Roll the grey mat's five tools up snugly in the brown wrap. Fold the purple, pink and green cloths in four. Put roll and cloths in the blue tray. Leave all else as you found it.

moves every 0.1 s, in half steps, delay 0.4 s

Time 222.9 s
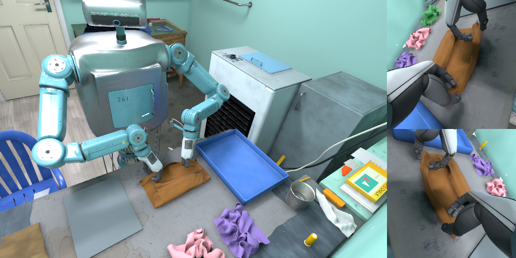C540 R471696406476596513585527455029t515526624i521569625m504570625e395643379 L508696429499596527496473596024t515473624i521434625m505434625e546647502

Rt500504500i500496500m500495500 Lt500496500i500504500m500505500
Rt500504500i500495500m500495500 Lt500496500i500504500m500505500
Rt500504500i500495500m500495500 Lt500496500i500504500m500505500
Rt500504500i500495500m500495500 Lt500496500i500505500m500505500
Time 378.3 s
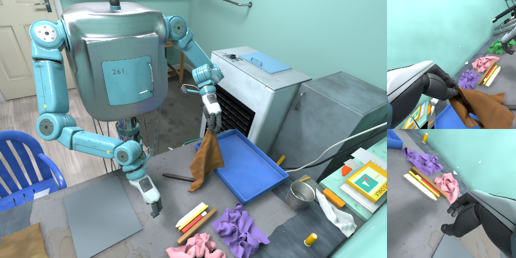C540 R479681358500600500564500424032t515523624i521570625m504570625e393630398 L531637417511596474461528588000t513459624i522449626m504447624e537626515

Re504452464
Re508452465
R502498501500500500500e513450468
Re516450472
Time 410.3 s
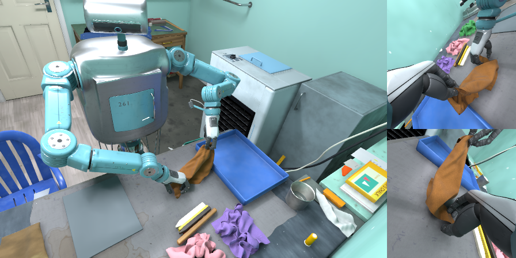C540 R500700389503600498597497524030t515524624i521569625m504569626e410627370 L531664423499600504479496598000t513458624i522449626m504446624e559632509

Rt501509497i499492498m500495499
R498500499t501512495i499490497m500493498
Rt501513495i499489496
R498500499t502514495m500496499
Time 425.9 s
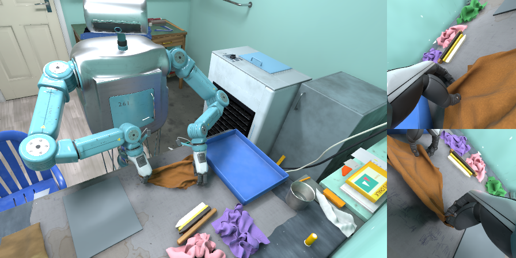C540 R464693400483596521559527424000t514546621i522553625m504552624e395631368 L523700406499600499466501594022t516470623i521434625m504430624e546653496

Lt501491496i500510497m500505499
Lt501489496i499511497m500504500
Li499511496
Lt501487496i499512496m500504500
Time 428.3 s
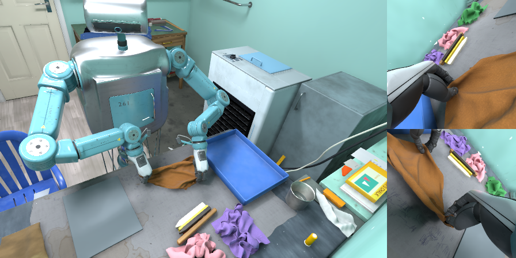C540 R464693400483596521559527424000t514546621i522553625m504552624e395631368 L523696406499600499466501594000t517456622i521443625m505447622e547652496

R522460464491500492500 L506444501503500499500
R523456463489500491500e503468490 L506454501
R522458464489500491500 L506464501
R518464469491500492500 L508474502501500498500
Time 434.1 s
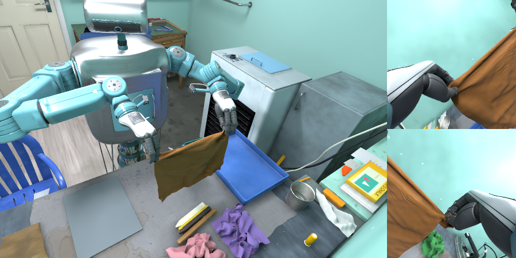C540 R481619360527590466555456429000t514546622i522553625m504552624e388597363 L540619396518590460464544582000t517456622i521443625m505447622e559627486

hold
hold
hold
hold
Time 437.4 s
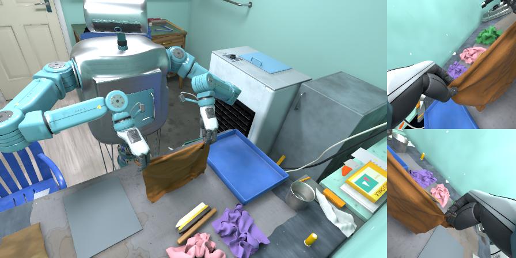C540 R469647376501600499562498421000t514546621i522553625m504552624e387605363 L526647412501600499459501591000t517456622i521443625m505447622e556633485

R480540532512500511500 L481540530514500508500
R481540530512500511500 L481540530514500508500
R482540531513500510500e502516501 L480540532513500505500
R482540531511500509500e502514501 L480540532513500505500
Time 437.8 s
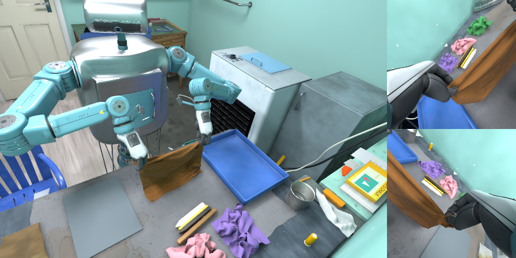C540 R464655384493599509561511422000t514546621i522554625m504552624e388608363 L521655419496599511460488591000t517456622i521443625m505448622e557633488

R480540532511500509500 L480540532513500505500
R480540532511500509500 L481540533512500507500
R480540532511500509500 L480540532512500507500
R480540532509500508500 L480540532511500504500
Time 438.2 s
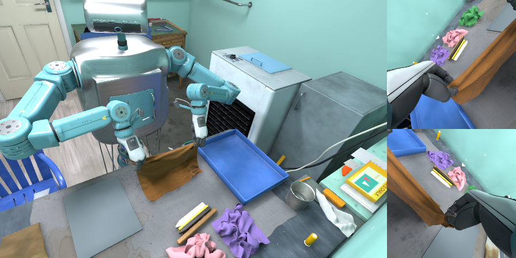C540 R461662390487598517560521423000t514546621i522554625m504552624e388612363 L517663425492598520460479589000t517456622i521443625m505448622e556636490

R481540530509500508500 L481540530511500504500
R481540530509500508500 L482540531511500504500
R480542532509500508500 L481540530510500506500
R480542532509500508500 L481540530510500506500
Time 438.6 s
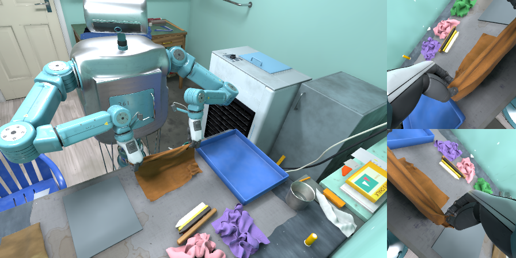C540 R456672398480595526558532426000t514546621i522554625m504552624e389617364 L512672433487595530462468586000t517456622i521443625m505448622e555639494

R482538529508500507500 L482538529509500505500
R485532523506500506500 L484534525508500502500
R491520516505500503500 L491520516506500501500
hold
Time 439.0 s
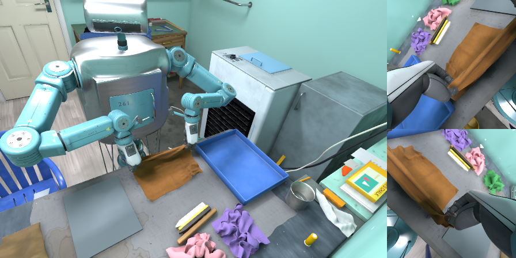C540 R451681405475591532556541428000t514546621i522554625m504552624e389623365 L508680440484591537463460584000t517456622i521443625m505448622e553643497

L500500500
hold
R501496498 L501496498
R507482488497500498500 L509482489494500499500
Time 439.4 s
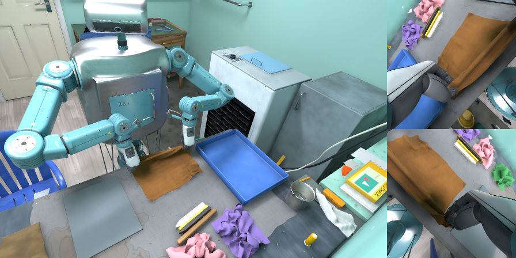C540 R449686409473589536555545430000t514546621i522554625m504552624e389627366 L505686445482589542464455581000t517456622i521443625m505448622e552645500

R514462476492500493500 L515464477490500497500
R521444463487500490500e501458489 L521444466485500494500
R525434456485500489500 L526432457483500493500
R528428454484500488500 L531428453482500492500
R529428452483500486500 L531430453480500491500e519456474
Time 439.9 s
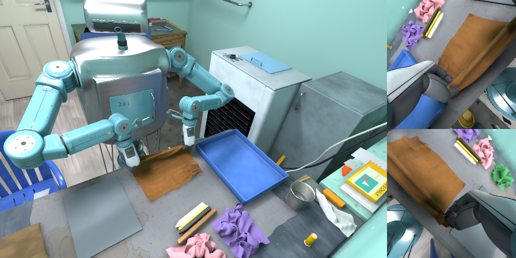C540 R449685408473590535555544429000t514546621i522554625m504552624e389627366 L506685444482590540463456582000t517456622i521443625m505448622e552645499

R529428452481500485500 L531430453478500490500e522446478
R529430452481500485500 L531428453478500490500e516454479
R529430452480500486500 L531428453478500490500e508468482
R530430450480500486500 L529432452478500490500e505474482
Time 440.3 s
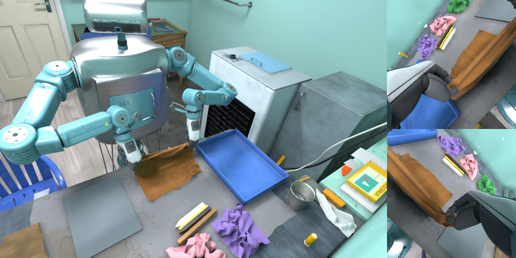C540 R455672400480595526558532425000t514546621i522554625m504552624e389618364 L511672435487595529462468586000t517456622i521443625m505448622e555640495

R530432450479500484500 L530434450476500489500
R530436450479500484500 L532436451476500489500
R529438452479500484500 L531438453476500489500
R527440456479500484500 L529440457476500489500
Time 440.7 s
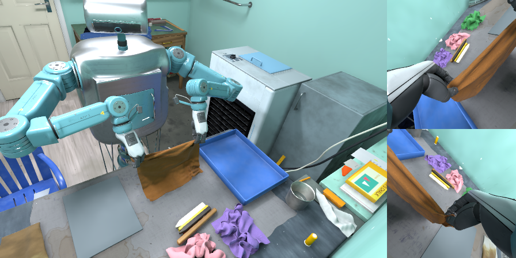C540 R461657389491599512561515422000t514546621i522553625m504552624e388609363 L518657424494599514460485590000t517456622i521443625m505448622e558631490

R526442457479500484500 L529442457475500488500
R527446456479500484500e497478501 L529444457475500488500
R530456450481500485500e497484501 L531456453478500490500
R529468448483500486500e499492502 L531468449482500492500
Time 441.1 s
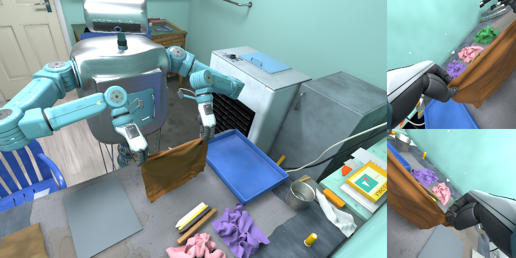C540 R468643378502600497562497421000t514546621i522553625m504552624e388603363 L525643413502600497459503591000t517456622i521443625m505448622e559626487

R528482454488500489500 L529482452485500494500
R525496459492500493500 L525496459490500497500
R523504463495500497500 L524506465494500499500
R521506466497500498500 L522506469495500497500
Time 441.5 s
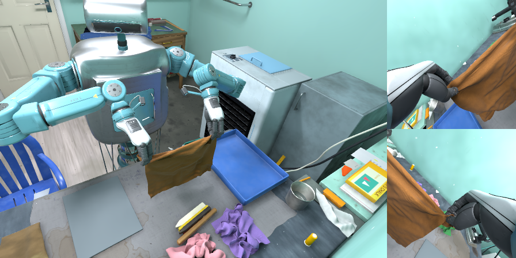C540 R474632368513598483560478423000t514546621i522553625m504552624e387599363 L531632403509598480460522589000t517456622i521443625m505448622e559623485

R514504480 L514504480
hold
hold
hold
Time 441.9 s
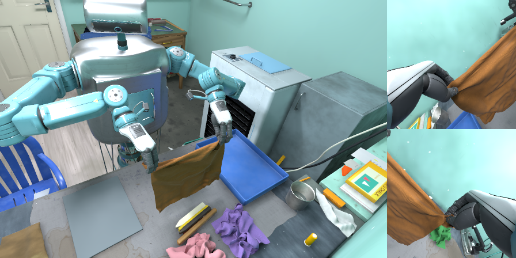C540 R480629358518595477559470425000t514546622i522553625m504552624e388600363 L537630394512596473461529587000t517456622i521443625m505448622e559624483

hold
hold
hold
hold
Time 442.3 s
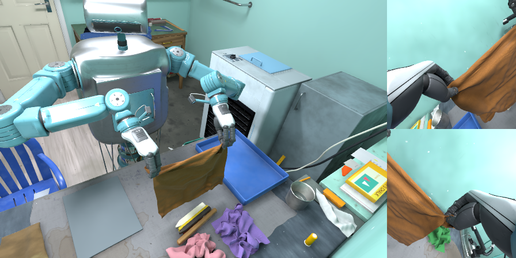C540 R482630356519595476559470425000t514546622i522553625m504552624e389600363 L539630391513595472461531587000t517456622i521443625m505448622e558624482

hold
hold
R496516503502500501500 L499516502503500502500
R494532506505500503500 L497530505507500504500
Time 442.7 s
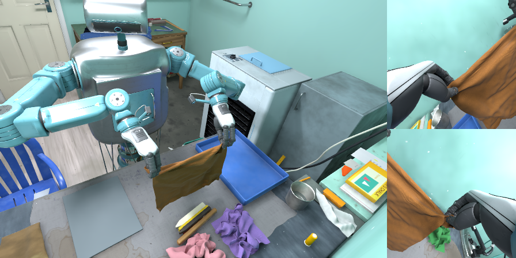C540 R482630356519595476559469425000t514546622i522553625m504552624e389600363 L539630391513595472461531587000t517456622i521443625m505448622e558624482

R495540509509500505500 L495538509509500505500
R494538510508500507500 L493540512509500505500
R492540514508500507500e500508500 L489542515511500504500
R489542519509500508500 L487542518511500504500
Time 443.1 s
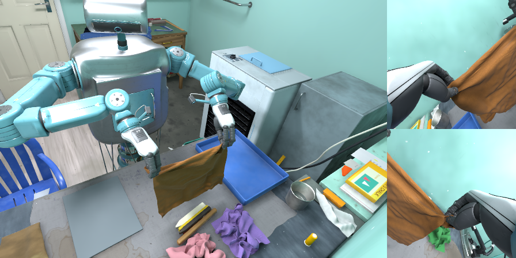C540 R482630356519595476559470425000t514546622i522553625m504552624e388601363 L539630391513595472461531587000t517456622i521443625m505448622e558625482

R486542522509500508500 L486540522511500504500
R485540523509500508500 L486540524510500506500
R484538525509500508500 L485538526510500506500
R483538527509500508500 L484538525511500504500
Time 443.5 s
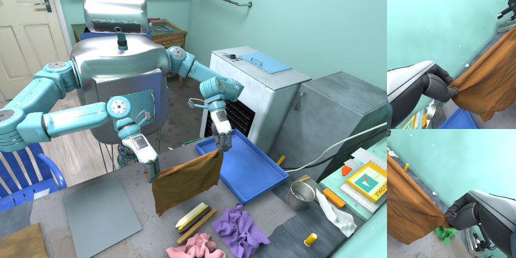C540 R480639358515597482560477423000t514546621i522553625m504552624e388604363 L537640394510597479460523589000t517456622i521443625m505448622e558628483

R483538527509500508500 L483538527513500505500
R483540527511500509500 L483540527513500505500
R483542530511500509500 L482542529513500505500
R483542530511500509500 L481542530512500507500
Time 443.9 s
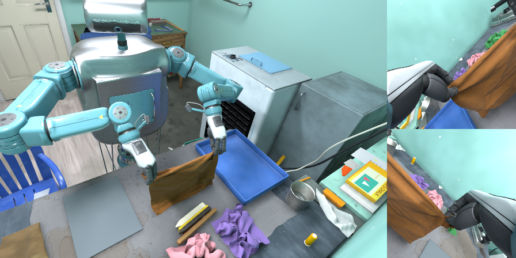C540 R477648364509599489561486422000t514546621i522553625m504552624e388607363 L534648399506599487460514590000t517456622i521443625m505448622e557630486

R481542530511500509500e503510502 L481542530512500507500
R481542530511500509500 L482542531513500505500
R481542530510500510500 L480542532513500505500
R480540532513500510500 L480540532513500505500
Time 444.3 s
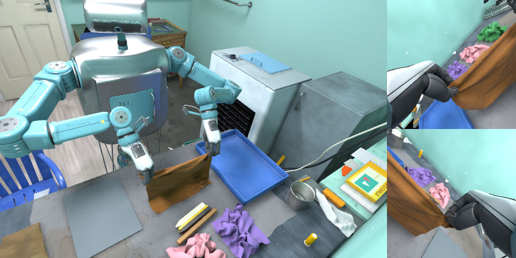C540 R473657370503600496561495421000t514546621i522553625m504552624e388611363 L530657405502600496459505591000t517456622i521443625m505448622e557633488

R479540534511500509500 L480540532512500507500
R479540534511500509500 L480540532512500507500
R480540532511500509500 L479540534513500505500
R479540534511500509500 L479540534513500505500
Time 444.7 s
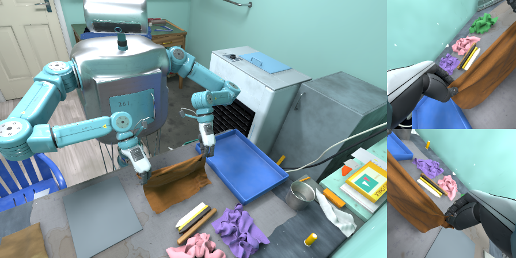C540 R469666377497600504561505421000t514546621i522553625m504552624e388614363 L526666412498600505459494591000t517456622i521443625m505448622e556636491

R479538534509500508500 L479538534511500504500
R478538536509500508500 L479538534511500504500
R478538536509500508500 L478538536510500506500
R478538536509500508500e502516505 L478536536510500506500
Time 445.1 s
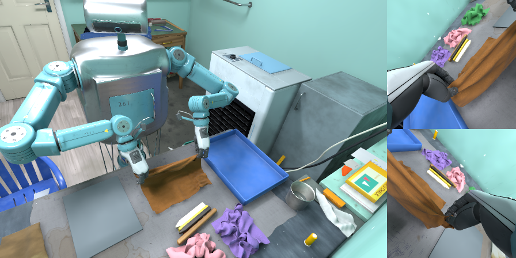C540 R464674384491599513561516422000t514546621i522553625m504552624e388619364 L521674420494599514460484590000t517456622i521443625m505448622e555639494

R478536536509498508500 L478536536510500506500
R478534536508500507500 L478536536511500504500
R479534534508500507500 L479534534510500503500
R482528529506500506500 L482528529507500504500
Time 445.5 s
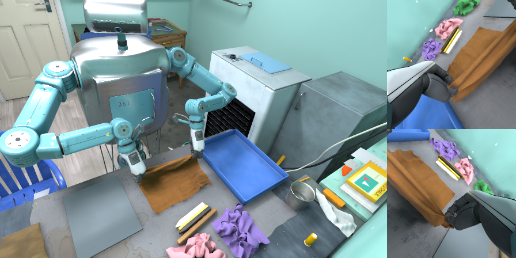C540 R459682392485597520559524423000t514546621i522553625m504552624e387624365 L516682427490597522460476589000t517456622i521443625m505448622e554642497

R490516517 L490516517
R496506507502500501500 L496506507502500501500
hold
hold
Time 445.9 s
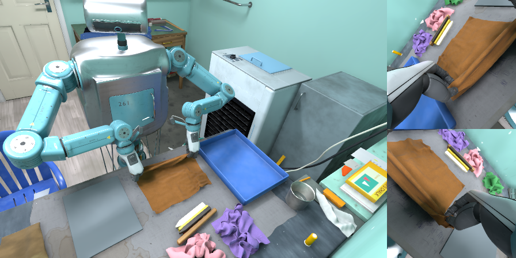C540 R455689399481595525558531425000t514546621i522553625m504552624e387628367 L512689434488595529461468587000t517456622i521443625m505448622e552645500

R499500502 L499500502
R492502509503500502500 L493502512503500502500
R486506522506500506500 L487506523508500502500
R482510529508500507500 L482510529510500503500
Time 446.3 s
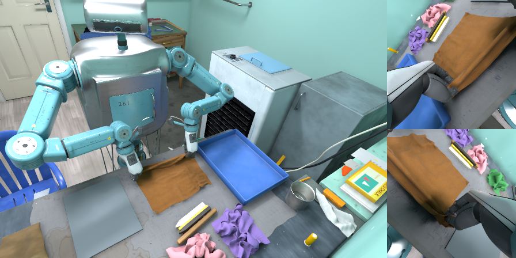C540 R453692402479594527558534426000t514546621i522553625m504552624e387630367 L510692437486594531462466586000t517456622i521443625m505448622e552646502

R481512530508500507500 L481510530509500505500
R481512530508500507500 L481512530509500505500
R481512530508500507500e503508502 L481514530510500503500
R482514529508500507500e503506502 L482514529510500503500
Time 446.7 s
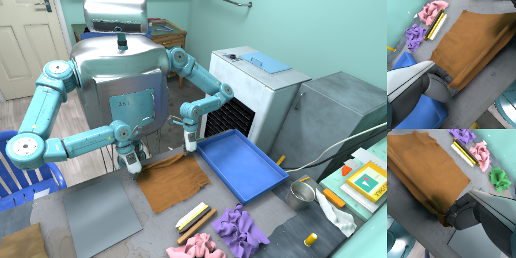C540 R451693405477593530557538427000t514546621i522553625m504552624e387630367 L508693441485593534462462585000t517456622i521443625m505448622e551646502

R486514524506500506500 L486512524507500504500
R491508516 L491508516
R497502505502500501500 L496504507502500501500
hold
